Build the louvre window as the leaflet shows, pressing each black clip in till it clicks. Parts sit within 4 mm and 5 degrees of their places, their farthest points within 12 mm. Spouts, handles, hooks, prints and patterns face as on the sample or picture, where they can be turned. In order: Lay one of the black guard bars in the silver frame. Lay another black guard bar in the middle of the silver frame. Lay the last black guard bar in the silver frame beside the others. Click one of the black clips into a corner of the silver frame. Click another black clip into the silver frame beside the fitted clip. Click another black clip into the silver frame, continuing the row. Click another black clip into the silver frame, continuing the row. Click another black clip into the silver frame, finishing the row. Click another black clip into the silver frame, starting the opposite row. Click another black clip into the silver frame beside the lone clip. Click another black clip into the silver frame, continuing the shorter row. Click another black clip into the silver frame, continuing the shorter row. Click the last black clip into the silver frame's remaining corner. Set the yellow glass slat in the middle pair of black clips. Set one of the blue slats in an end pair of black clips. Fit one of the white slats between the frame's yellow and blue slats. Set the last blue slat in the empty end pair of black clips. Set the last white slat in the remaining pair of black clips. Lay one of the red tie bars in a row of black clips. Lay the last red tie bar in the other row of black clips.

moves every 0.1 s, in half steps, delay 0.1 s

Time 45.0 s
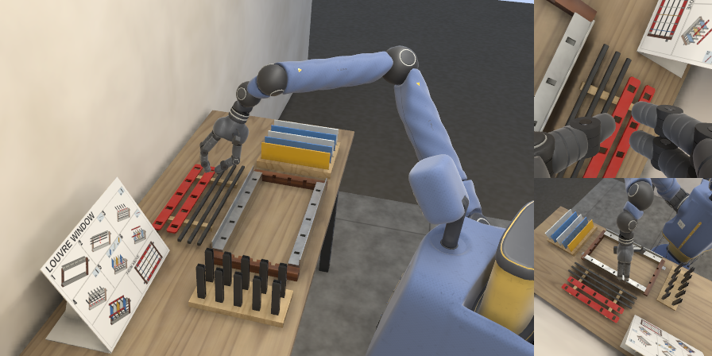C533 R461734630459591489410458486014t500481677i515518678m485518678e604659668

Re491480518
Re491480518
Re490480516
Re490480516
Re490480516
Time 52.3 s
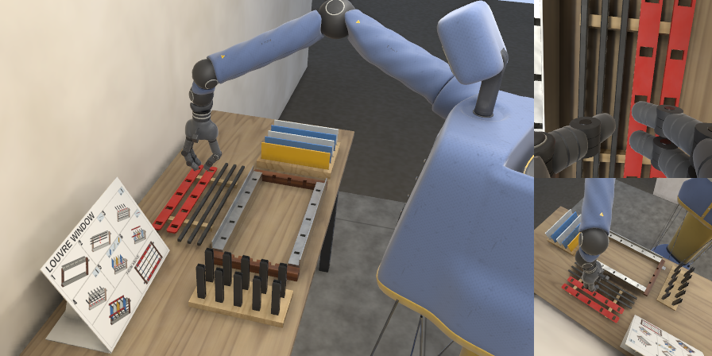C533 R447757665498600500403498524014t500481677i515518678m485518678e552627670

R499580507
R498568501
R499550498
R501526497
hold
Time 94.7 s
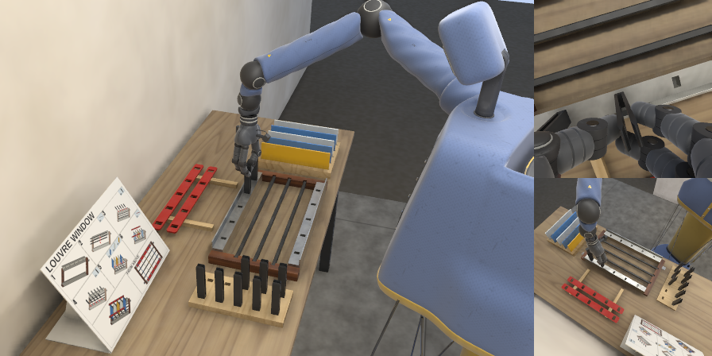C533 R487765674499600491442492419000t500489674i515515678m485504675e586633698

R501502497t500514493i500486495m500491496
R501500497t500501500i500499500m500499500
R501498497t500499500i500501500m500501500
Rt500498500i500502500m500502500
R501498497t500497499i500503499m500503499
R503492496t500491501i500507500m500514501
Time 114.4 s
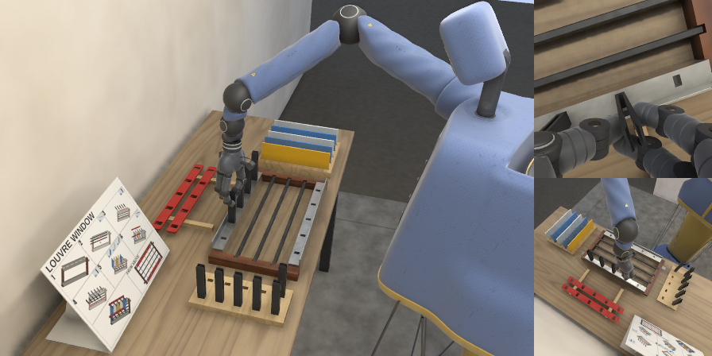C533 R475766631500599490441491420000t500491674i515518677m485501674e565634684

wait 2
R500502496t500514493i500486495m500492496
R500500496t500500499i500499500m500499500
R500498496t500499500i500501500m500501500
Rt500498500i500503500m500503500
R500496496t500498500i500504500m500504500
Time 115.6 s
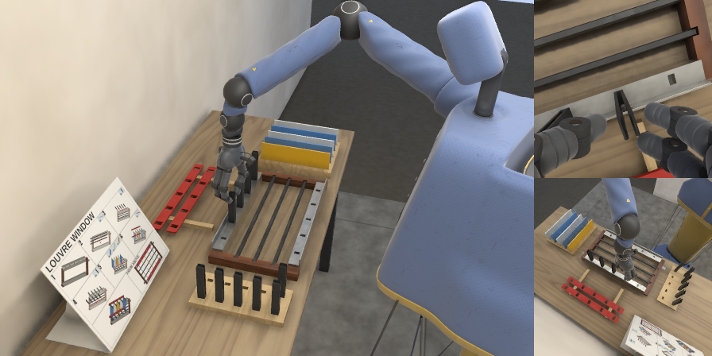C533 R475759631499600490441492420034t500472676i515530678m485528677e566631684

R521418458m500498501e512456494
R535442428e504468491
R545470408502496499500e490484485
R548488400504494498500e480488479
R549500397504496498500e471498474
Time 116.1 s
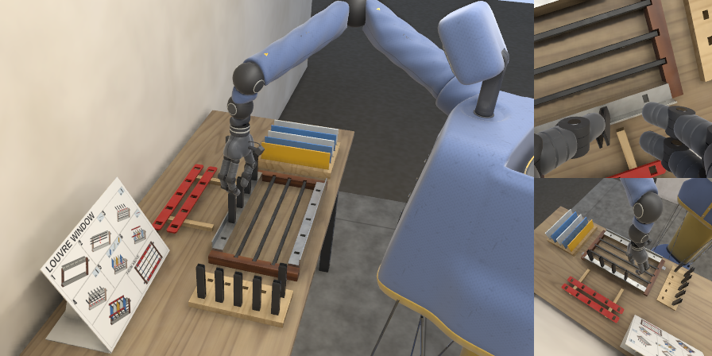C533 R482744618499600491441492419034t500471676i515528678m485528678e568619681

R549506401504496498500e468502472
R550510400504496498500e466504472
R550510400e463506467
R551512398502498499500e460508464
R550514399502496499500e457508459
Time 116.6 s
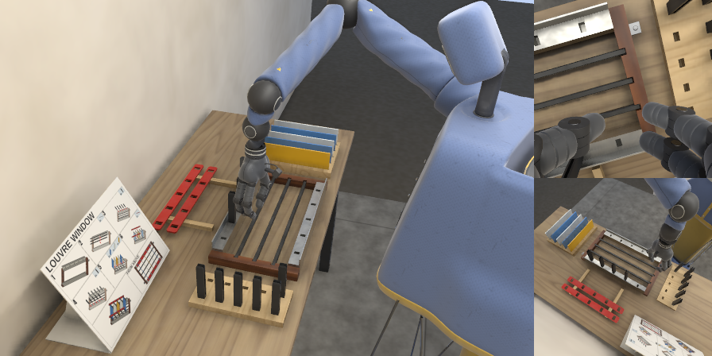C533 R496746590500600495444496417034t500471676i515528678m485527678e559618673

R550514399502496499500
R550514400504496498500
R550514400504496500500
R549518401504496500500e445506431
R544520410502496499500
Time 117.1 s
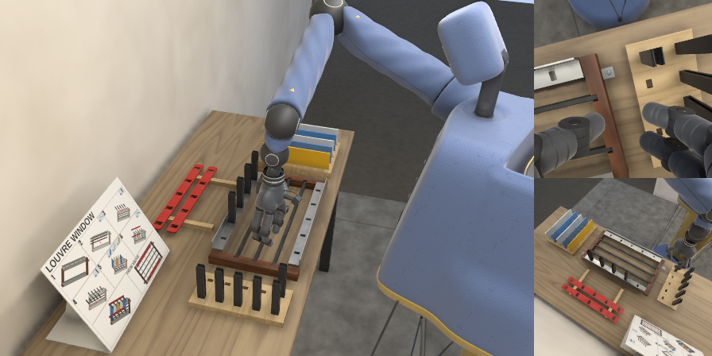C533 R508750564500600499447499415034t500471676i515528678m485527678e546620659

R537520423
R527528446
R516530470
R505520488
R502506495
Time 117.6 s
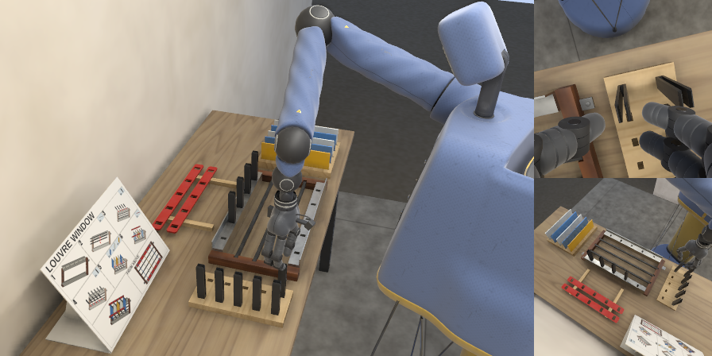C533 R515757550501600499448500415034t500471676i515528678m485527678e536624646

hold
hold
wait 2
R500500500
hold
R502498499
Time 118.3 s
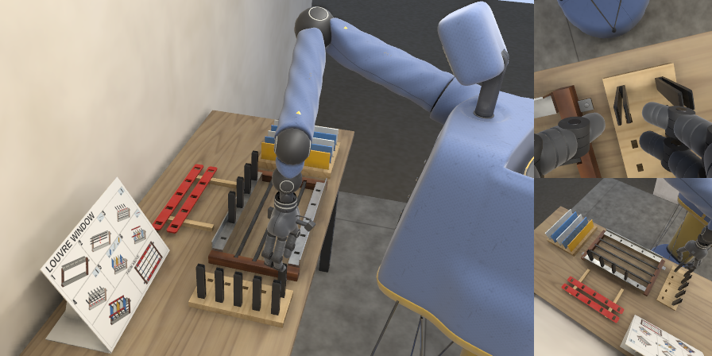C533 R515757550501600499448499415034t500471676i515528678m485527678e535625646

hold
hold
R501510497t500504500i500496500m500496500
R502524499502500499500m500495500
R500536500t500505500i500496500m500495500
R499540498t500504500i500496500m500495500e489528496
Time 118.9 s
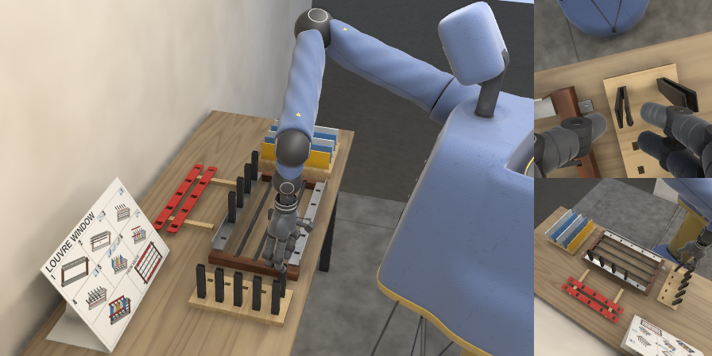C533 R516759550501600499448499415030t500473676i515526678m485526678e535627646

R501538497t500504500i500496500m500495500e491524496
R501528497t500504500i500496500m500495500e494522501
R501518497t500504500i500496500m500495500e496516502
R501510497t500504500i500496500m500495500e498510501
Rt500504500i500496500m500495500e500508504
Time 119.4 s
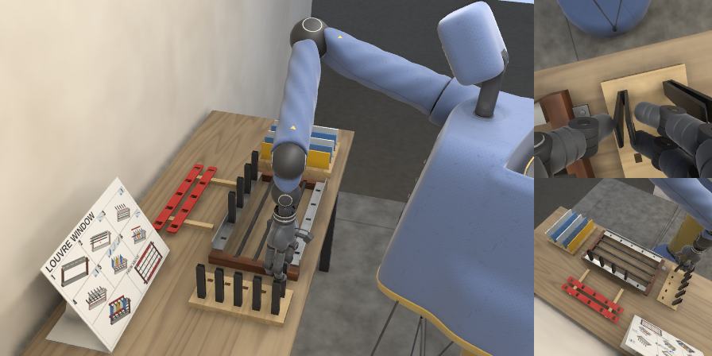C533 R515768551501600500448500415017t500480676i515520678m485518678e532633645

Rt500504500i500496500m500495500
Rt500504500i500495500m500495500
Rt500499500i500501500m500495500
Rt500501500i500499500m500499500
Rt500513495i500490496m500492496
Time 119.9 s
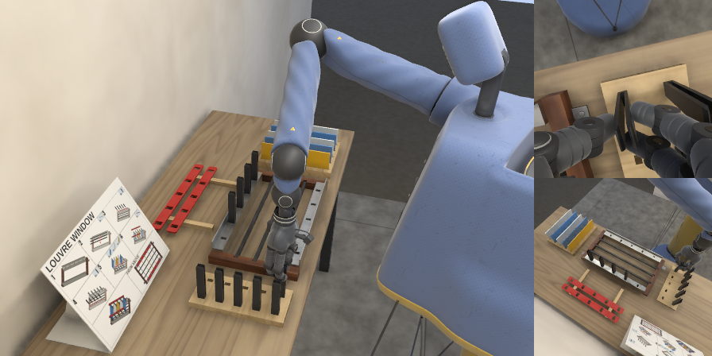C533 R515769551501600500448500415007t500484677i515516678m485511678e532633645

R501496497t500524488i500481492m500483491
R501476497i500481492
R496454502t500521489i500479491m500487494
R476442528t500520490
R455444557500502500500t500521489i500478490m500487494e542458548
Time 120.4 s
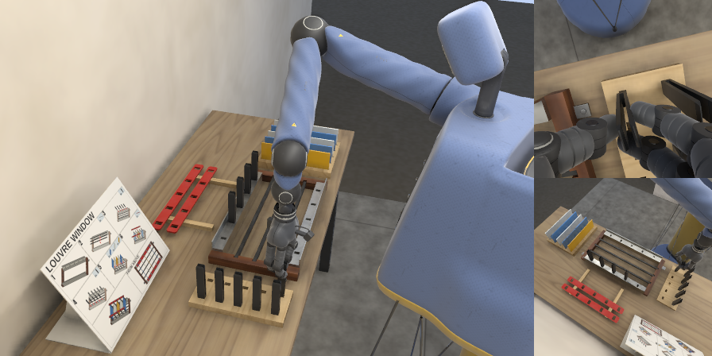C533 R515764551501600499448500415000t500488675i515515678m485506676e533630646

R440454577498504501500t500524487i500475489m500485493e550466560
R433466585496504500500t500520490i500479491m500489495e551482566
R430476587496504500500e547494561
R429480585496504502500e542496553
R431484584498504501500e536498545
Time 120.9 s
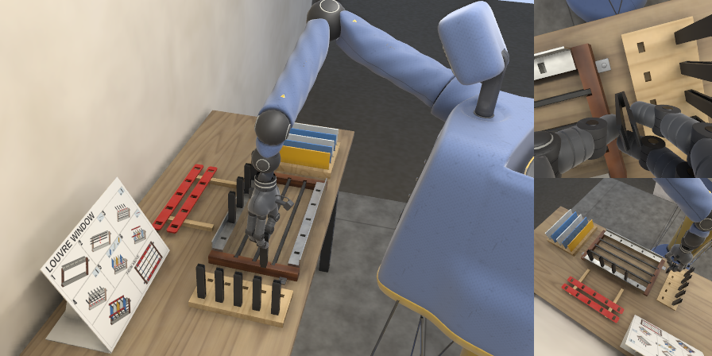C533 R502754568501600497446498416000t500488675i515515678m485505676e545623660

R431484584498504501500e531502538
R429486585496504502500e529502535
R431488584496506502500e524506530
R436492577496506502500t500521489i500477490m500489495e518508522
R445498568e511512517
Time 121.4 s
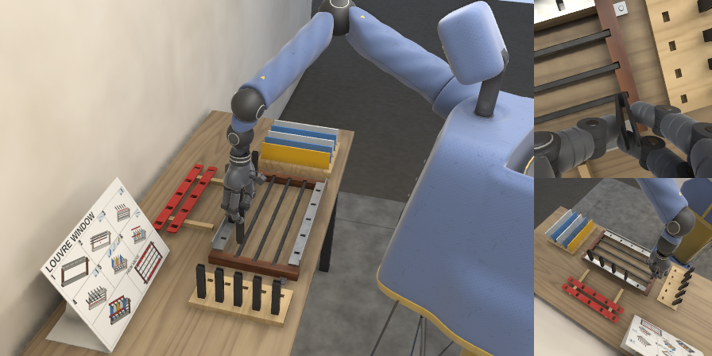C533 R482751593500600493443494418000t500488675i515515678m485505676e554623669

R451506558e503516510
R459514548e497516504
R472528530e495520503
R487532513t500520490i500478490m500490496e492524502
R496522502t500521489i500477489m500489495e495520503
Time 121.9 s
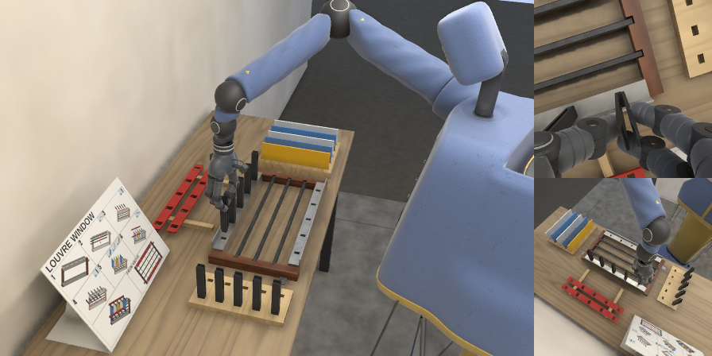C533 R470754608500600492441493419000t500488675i515515678m485505676e554626671

Rt500520490i500478490m500490496e498508501
R501498497
hold
R500500496
R500508496
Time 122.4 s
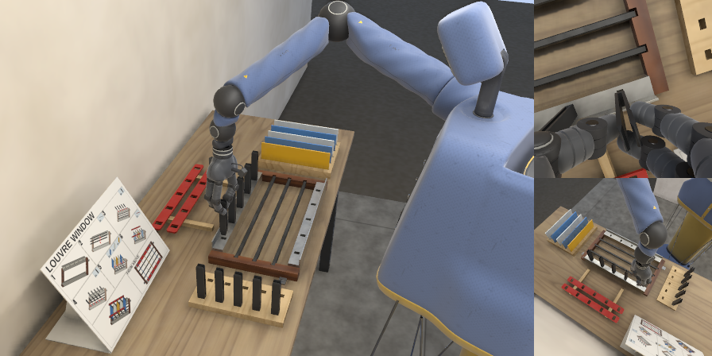C533 R470757609499600492441493419000t500488675i515515678m485505676e554628672

R500518496501502502500
R500520496
R503518496
R501516497
R501516497
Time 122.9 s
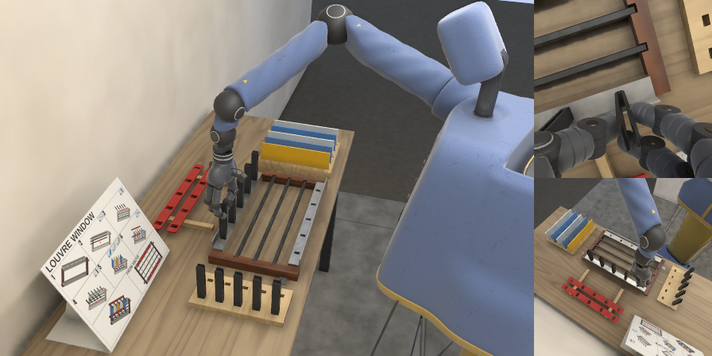C533 R469762609499600492441493420000t500488675i515515678m485505676e553631672

R501518497
R501522497
R501526497t500521490i500476489e492518497
R501532497t500525487i500477490m500484491
R501532497t500527485i500475489m500482490
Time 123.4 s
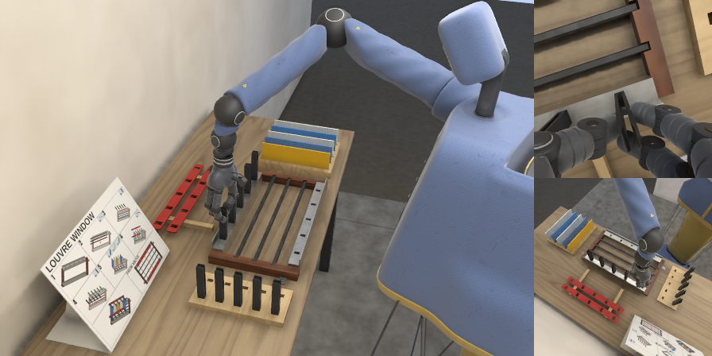C533 R470765609498600492441493420000t500488675i515515677m485505676e552633672

R501530497t500528485i500474489m500481490
R500516496t500527485
R500502496
R500500496
hold
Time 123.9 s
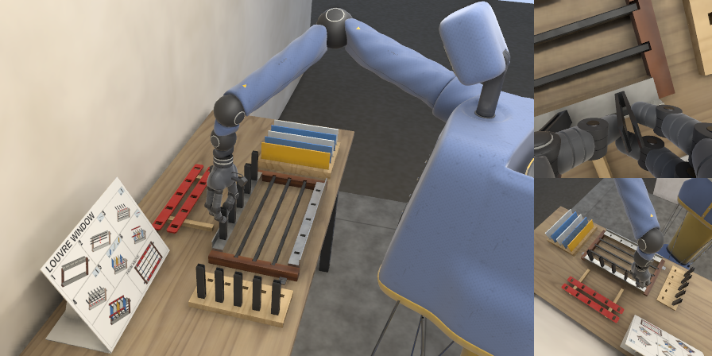C533 R470765609499600492441493420000t500489674i515516677m485504675e552633672

hold
Rt500515493i500486495m500491495
R500500496t500500499i500499500m500499500
R500498496t500499500i500501500m500501500
Rt500498500i500503500m500502500
R501496497t500498500i500504500m500504500
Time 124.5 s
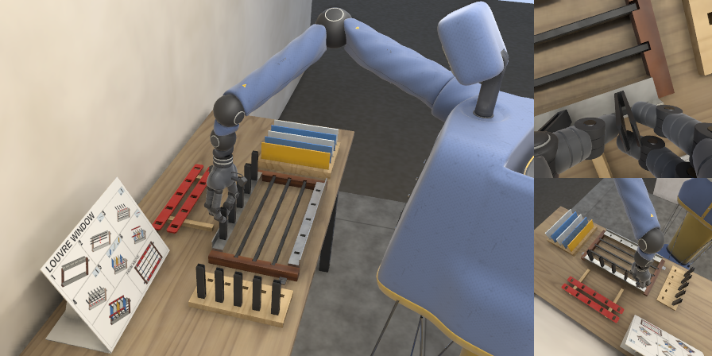C533 R469765609499600492441493420003t500486675i515517678m485505676e552633672

R503492496t500492501i500508500m500514501
R503476496t500484501i500511500m500524501
R501456497t500488501i500506500m500521501
R502428495i500503500m500511501e512456496
R505410488m500502501e514444493
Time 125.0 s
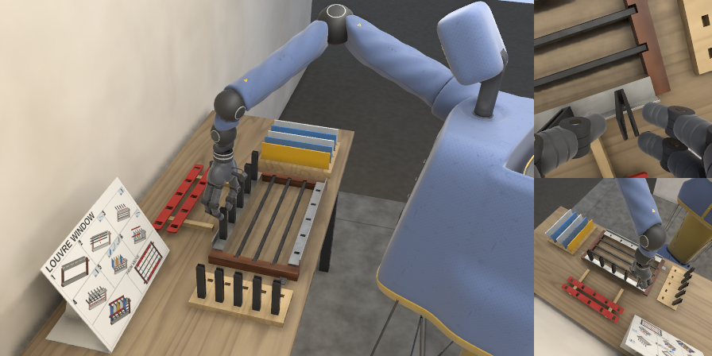C533 R470759609498600492441493420033t500472676i515527678m485528677e553631672

R519418461e511450490
R536440435e502468486
R546466414502496499500e489480479
R550486408504494498500e479490472
R552500404e472498467
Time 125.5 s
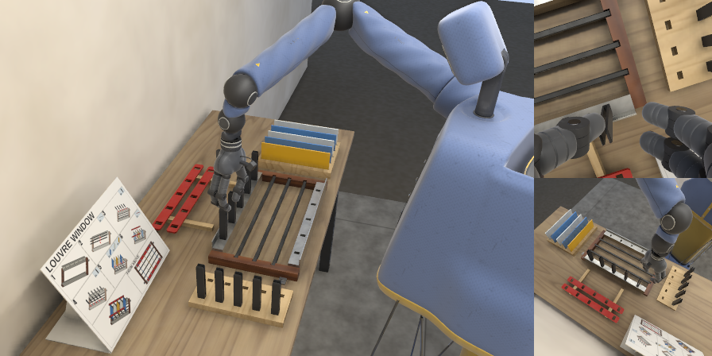C533 R476743597498600493441493419034t500471676i515527678m485528678e555619669

R552506404503496496500e469504466
R552510404e466506464
R553512406502496499500
R553514406502496499500
R553514406
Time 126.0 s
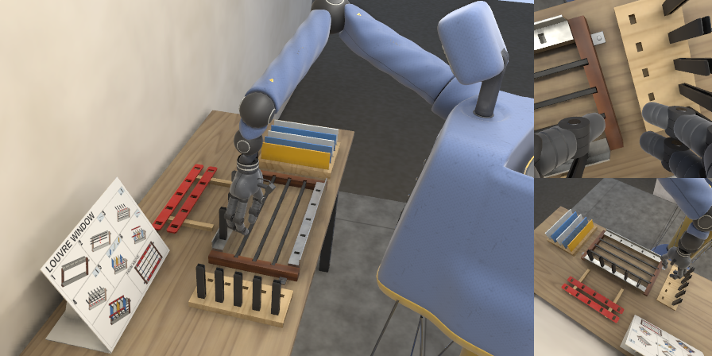C533 R491745571499600496445496417034t500471676i515527678m485528678e547618659

R551516407502498499500e459512447
R550516405504496498500e457506437
R550516405504494498500e456508430
R550518408504496498500e457514432
R548520417502498499500e462518438
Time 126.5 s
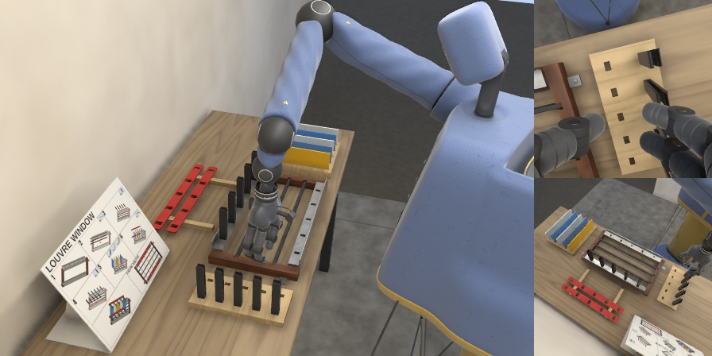C533 R504750547500600499447499415034t500471676i515527678m485528678e536620643

R540522428e468522449
R527526451
R516530474
R506520490
hold
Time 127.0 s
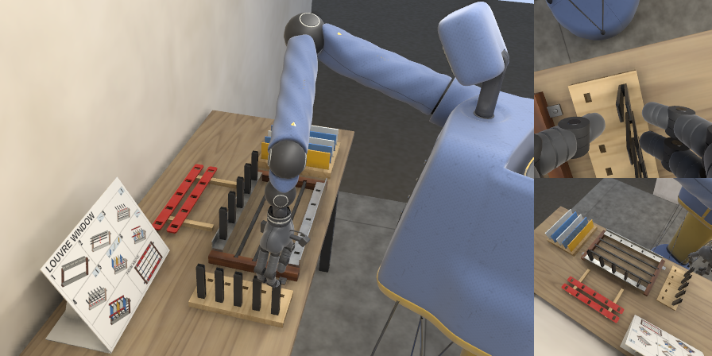C533 R511757534501600500448500415034t500471676i515527678m485528678e527625631

hold
hold
hold
R502512499t500503500i500496500m500496500
R502524499500498500500t500504500
R502536499i500496500m500496500
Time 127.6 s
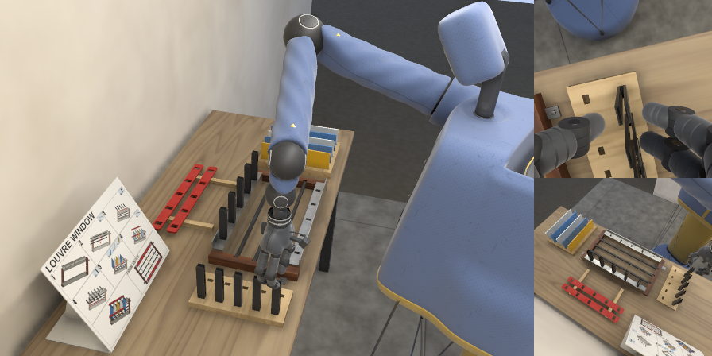C533 R511758534501600499448500415033t500472676i515527678m485527678e527627630

R501540497t500504500i500496500m500496500
R501538497t500504500i500496500m500496500
R500528500t500504500i500496500m500496500
R500518500t500504500i500496500m500496500e497510499
R502510499t500504500i500496500m500496500
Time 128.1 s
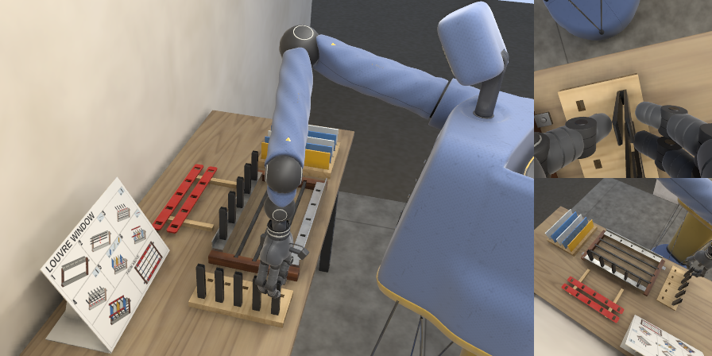C533 R511767534501600499449500414020t500478676i515520678m485521678e525634630

R501504497t500504500i500496500m500496500
Rt500504500i500496500m500496500
Rt500504500i500496500m500496500
R502498499t500499500i500501500m500495500
Ri500501500m500495500
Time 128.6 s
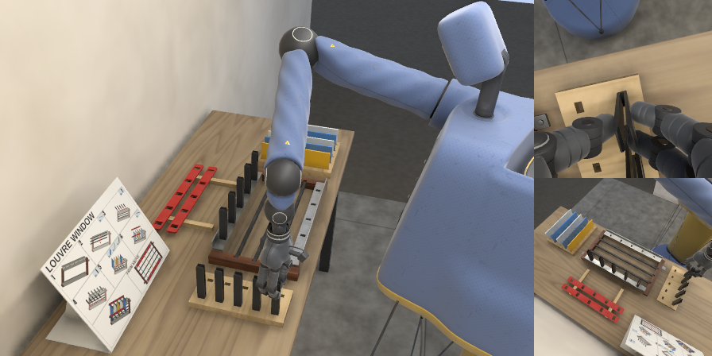C533 R511769533501600499449500414010t500483676i515516678m485515678e524634629

Rm500495500
Rm500495500
R504498498t500505498i500495498m500496498
Rt500515494i500487495m500490495
R502498499t500516494i500487495m500490495
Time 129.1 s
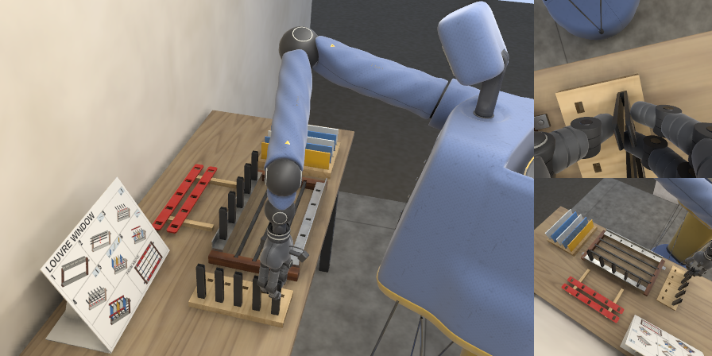C533 R511769534501600499449500414006t500483676i515516678m485508678e524634629

Rt500514494i500487495
Rt500516493i500484494m500492496
Rt500519490i500481492m500490495
Rt500520490i500480492m500489495
R501486497t500520490i500479491m500489495
R502464499t500521490
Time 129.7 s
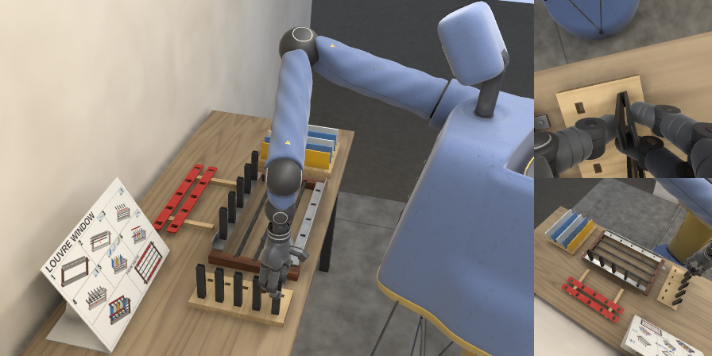C533 R511769534501600499448500414000t500487675i515515677m485503675e524634629

R502438504t500522489i500478491m500489495
R506412512e528438524
R510406533t500524487i500475488m500486493e540430540
R517416556t500526485i500472486m500484491
R523442580500502500500t500527485
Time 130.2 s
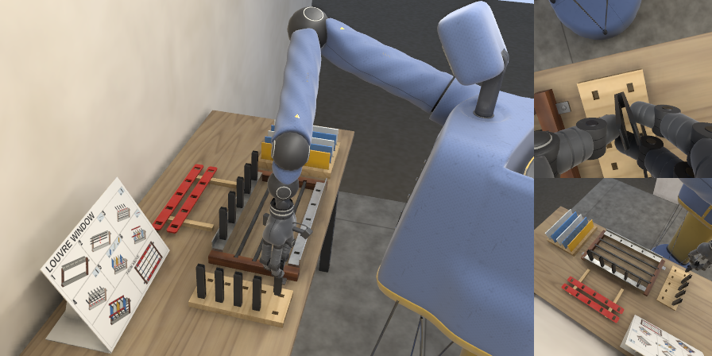C533 R512750538500600499449500414000t500488675i515515678m485503675e530622634

R526468596497504499500m500484492
R528488605i500471486m500485493e569494604
R529496606e571498601
R529498602500502500500e575500594
R529502602e579504594
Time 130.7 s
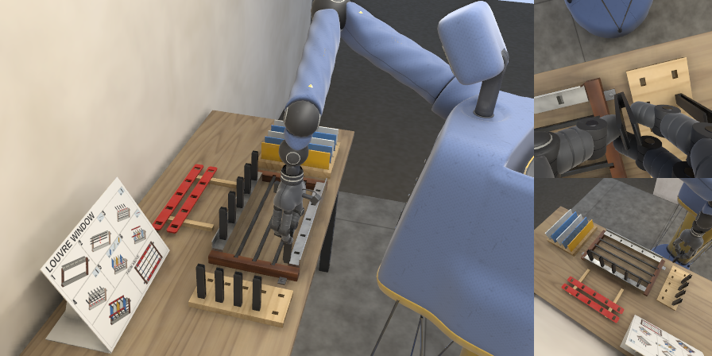C533 R519744562500600497447498415000t500488674i515515678m485502675e547616659

R527502603500502500500e585504592
R528500605499502498500t500525487i500472487m500488494e590506589
R528500605t500520490i500476489m500493496e594506584
R528500605500502500500t500518491i500478490m500494497e598506578
R529502602500502500500
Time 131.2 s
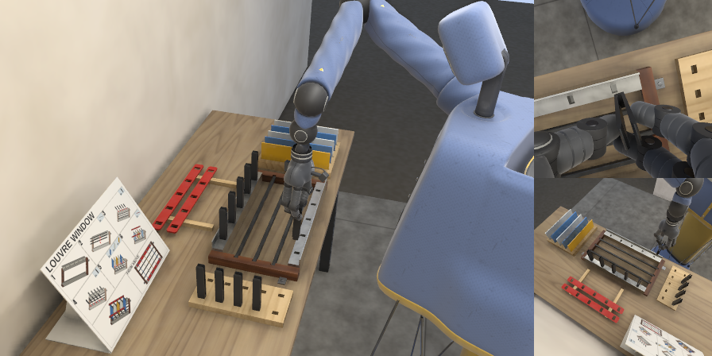C533 R527745589500600496446496416000t500488675i515515678m485502675e570617682

R527500603
R527500603500502500500
R527500603t500520490i500476489m500492496e605514557
R530502604500502500500e606510550
R527500603t500521489i500475488m500491496e606510545
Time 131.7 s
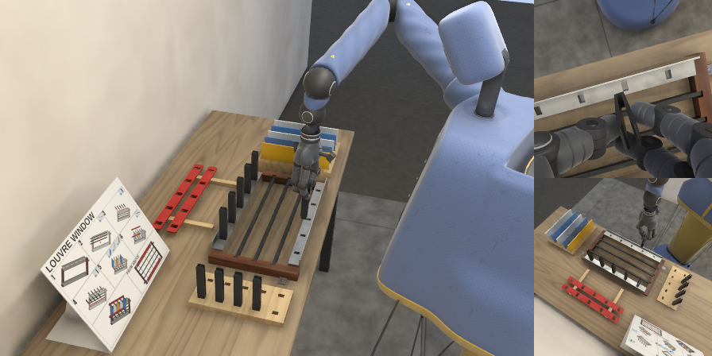C533 R535746620499600494444495417000t500488675i515515678m485502675e598621700

R528498605500502500500e608512540
R528500605t500523488i500474487m500490495
R528500605500504500500i500473487
R529500602t500524487i500472486m500489495
R529500602t500525486i500471485m500488494e588516518
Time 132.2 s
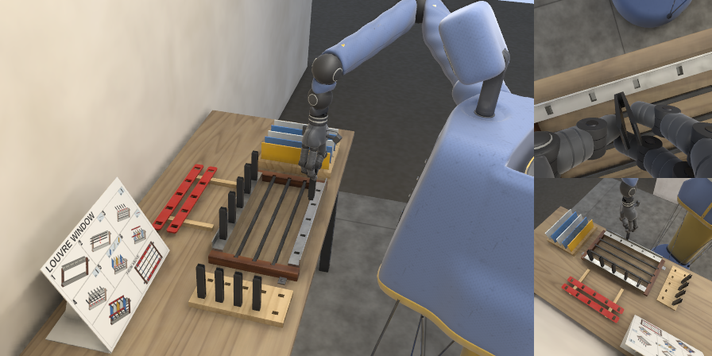C533 R543747648499600492442493418000t500488675i515515678m485502675e625624710

R527500603502502499500t500527485i500470485m500487494e581510513
R526502595499502498500i500470484
R523506580i500469484
R518516567500502500500
R516524557
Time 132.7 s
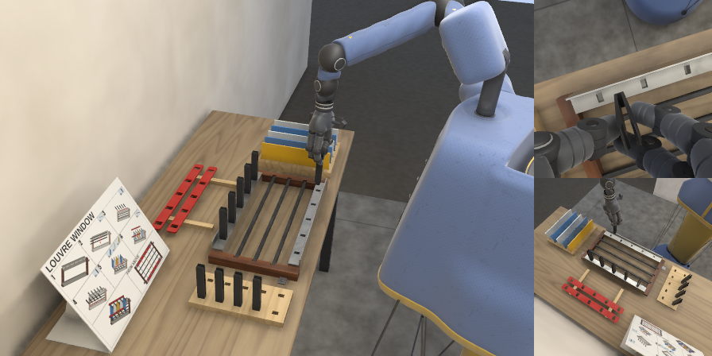C533 R550749672499600491442492419000t500488675i515515678m485502675e646628713

R512532541e518518504
R505536520
R500530504
hold
hold
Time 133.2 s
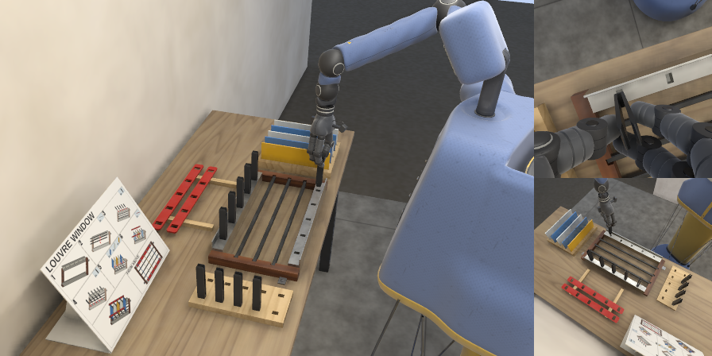C533 R551757680499600491441492420000t500488675i515515678m485502675e650633714

R503496496
Rm500489494
hold
hold
R498496496
hold
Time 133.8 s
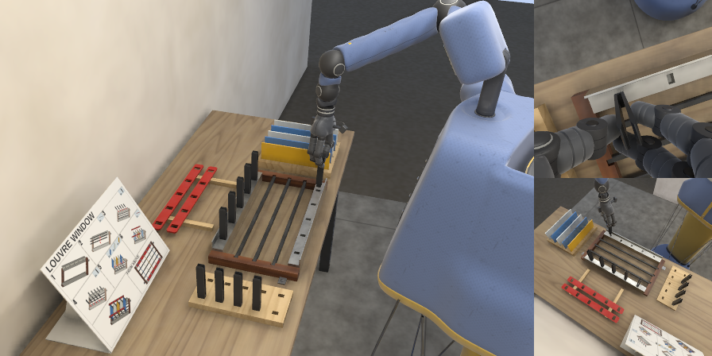C533 R552757680499600491441493420000t500488675i515515678m485502675e650633715

hold
R500496496
Ri500468483m500489495
R500498496
R498510496499500498500
R498520496
R498522496
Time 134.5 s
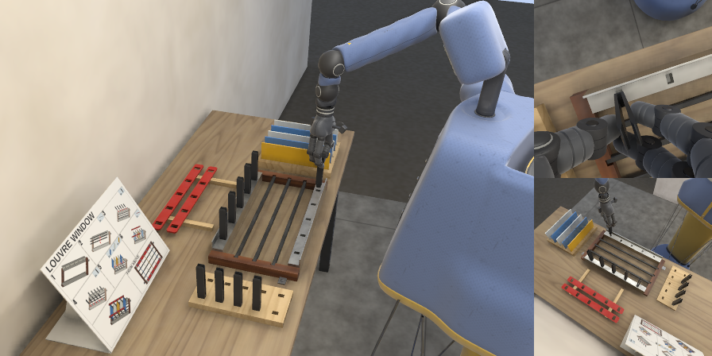C533 R551758680499600491441493420000t500488675i515515678m485502675e649634715

R501516497
R501514497
R501516497
R500520496
R501522497
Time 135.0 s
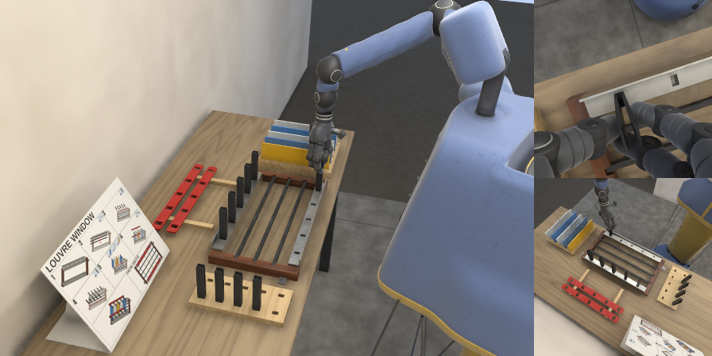C533 R551764680500600491441493420000t500488675i515515678m485502675e647637715

R501526497
R502532499i500474488m500483490
R501532497e492516502
R500528496e494510501
R500514496
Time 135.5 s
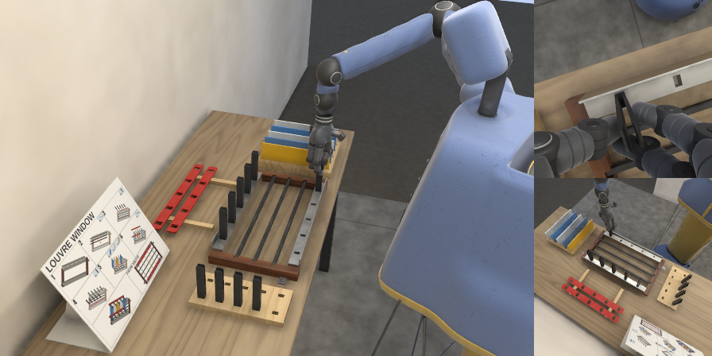C533 R551765680500600491441492420000t500490673i515516677m485500674e647638715

R500502496
R500500496
hold
hold
R499500494t500514494i500486495m500492496
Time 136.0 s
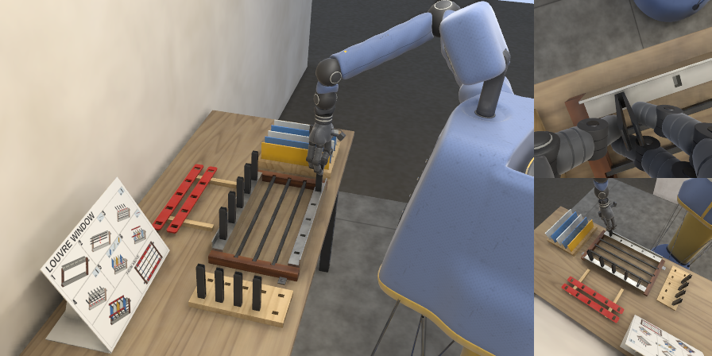C533 R551765680500600490441492420000t500489674i515516677m485500674e647637715

Rt500501500i500499500m500499500
R497498495t500499500i500501500m500501500
R500498496t500498500i500503500m500503500
R500496496t500497500i500503500m500504500
R502490495t500491500i500508500m500515501
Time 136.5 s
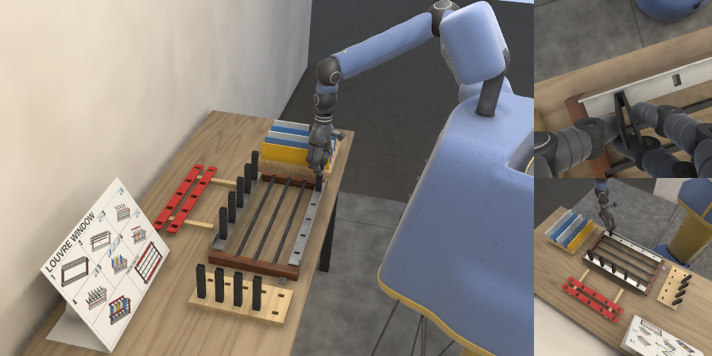C533 R551765680500600491441493420000t500487674i515518677m485501675e647637715

R502472495t500484501i500512500m500525502
R500452496t500487502i500507501m500527503
R496426488t500494502i500502501m500514503e510466493
R492414475e502458490
R480430443i500499500e477460489
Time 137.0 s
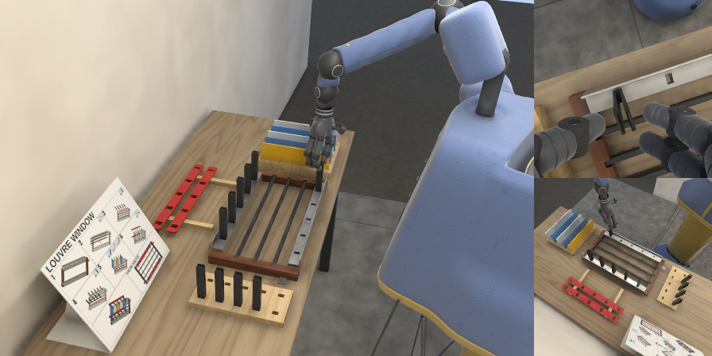C533 R551756679500600491441492420035t500471676i515528678m485528677e649633714

R469458413m500499500
R462482394
R461492392502498499500t500499500e415486487
R463498391e410486483
R463498391502498499500e407490480
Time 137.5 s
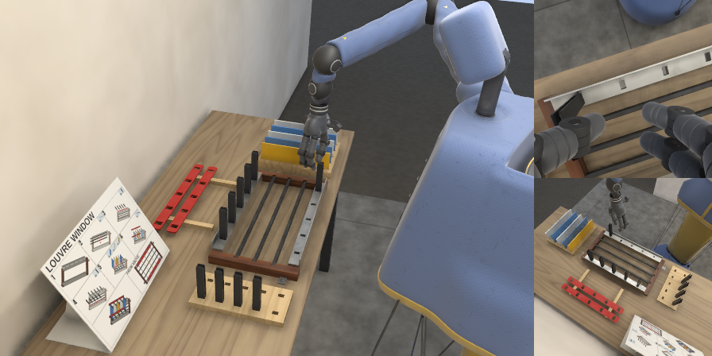C533 R543746658500600492441494419034t500471677i515527678m485528678e634625711

R464502393500498500500e408496477
R462502394501496502500e406498474
R464504393e403500468
R463504391e402498462
R461502392500498500500
